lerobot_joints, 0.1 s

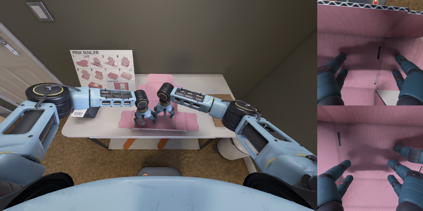R joints 60 17 -81 80 61 -84 -28, 471 -34 36, 1 1 -100, -1 100 1, 74, tips 19 -46 131, 19 44 131, -19 47 131, -19 -46 131. L joints 78 26 -111 91 78 -64 -19, 443 85 15, 0 -1 -100, -2 100 -1, 99, tips 19 58 131, 19 -57 131, -19 -58 131, -19 58 131. Torso joints 698. Base. Head 0 55. Camera 126 0 637, 57 0 -82, 0 -100 0
{"right_j1.pos": 59.5, "right_j2.pos": 17.0, "right_j3.pos": -81.5, "right_j4.pos": 80.1, "right_j5.pos": 61.2, "right_j6.pos": -83.7, "right_j7.pos": -28.1, "right_grip.pos": 67, "right_thumb_x.pos": 18.8, "right_thumb_y.pos": -46.5, "right_thumb_z.pos": 130.9, "right_index_x.pos": 18.6, "right_index_y.pos": 44.0, "right_index_z.pos": 131.5, "right_middle_x.pos": -18.6, "right_middle_y.pos": 46.9, "right_middle_z.pos": 131.1, "right_ring_x.pos": -18.6, "right_ring_y.pos": -46.0, "right_ring_z.pos": 131.1, "left_j1.pos": 78.5, "left_j2.pos": 25.9, "left_j3.pos": -111.4, "left_j4.pos": 91.0, "left_j5.pos": 77.8, "left_j6.pos": -63.8, "left_j7.pos": -19.0, "left_grip.pos": 89, "left_thumb_x.pos": 18.6, "left_thumb_y.pos": 58.3, "left_thumb_z.pos": 130.7, "left_index_x.pos": 18.6, "left_index_y.pos": -56.9, "left_index_z.pos": 131.0, "left_middle_x.pos": -18.6, "left_middle_y.pos": -58.3, "left_middle_z.pos": 131.4, "left_ring_x.pos": -18.6, "left_ring_y.pos": 58.4, "left_ring_z.pos": 130.6, "t1.pos": 697.6, "forward.pos": 0.0, "left.pos": 0.0, "turn_left.pos": 0.0, "pan.pos": 0.0, "tilt.pos": 55.1}

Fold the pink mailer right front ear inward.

{"right_j1.pos": 62.9, "right_j2.pos": 18.0, "right_j3.pos": -80.6, "right_j4.pos": 83.3, "right_j5.pos": 64.3, "right_j6.pos": -87.4, "right_j7.pos": -26.4, "right_grip.pos": 66, "right_thumb_x.pos": 18.3, "right_thumb_y.pos": -45.1, "right_thumb_z.pos": 130.9, "right_index_x.pos": 18.6, "right_index_y.pos": 45.8, "right_index_z.pos": 131.1, "right_middle_x.pos": -18.6, "right_middle_y.pos": 44.8, "right_middle_z.pos": 131.2, "right_ring_x.pos": -18.6, "right_ring_y.pos": -45.6, "right_ring_z.pos": 131.0, "left_j1.pos": 77.7, "left_j2.pos": 25.1, "left_j3.pos": -112.0, "left_j4.pos": 90.2, "left_j5.pos": 77.0, "left_j6.pos": -63.2, "left_j7.pos": -19.6, "left_grip.pos": 88, "left_thumb_x.pos": 18.7, "left_thumb_y.pos": 56.8, "left_thumb_z.pos": 131.2, "left_index_x.pos": 18.6, "left_index_y.pos": -57.3, "left_index_z.pos": 130.9, "left_middle_x.pos": -18.6, "left_middle_y.pos": -64.4, "left_middle_z.pos": 129.4, "left_ring_x.pos": -18.6, "left_ring_y.pos": 57.4, "left_ring_z.pos": 130.9, "t1.pos": 697.9, "forward.pos": 0.0, "left.pos": -0.1, "turn_left.pos": 0.0, "pan.pos": -0.2, "tilt.pos": 55.0}
